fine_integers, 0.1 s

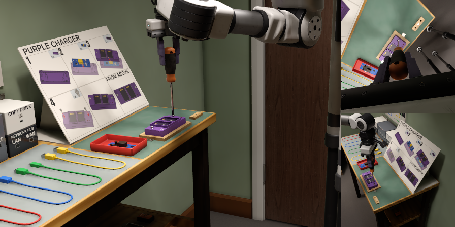R 595 -72 196, -1 -1 -100, -86 -52 1, 32. Camera 293 1515 518, 18 -94 -29, -98 -18 -5
59470,-7226,19552,27252,-15397,-34,3160

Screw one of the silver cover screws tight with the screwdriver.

59261,-7276,19552,22128,-22148,-72,2177
